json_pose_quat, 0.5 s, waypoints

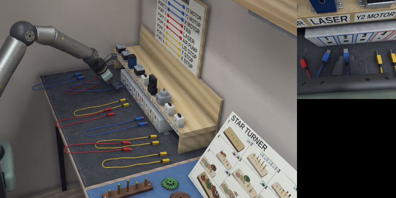R 340 -627 37, 5 -57 -82, -100 -8 0, 15. Camera -1267 -195 1025, 79 -30 -54, -33 -94 4
{"arm": {"position": [0.340, -0.627, 0.037], "rotation": [0.203, 0.702, -0.647, 0.220], "gripper": 0.015}}

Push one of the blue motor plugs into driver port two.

{"arm": {"position": [0.340, -0.654, 0.040], "rotation": [0.203, 0.701, -0.647, 0.219], "gripper": 0.000}}
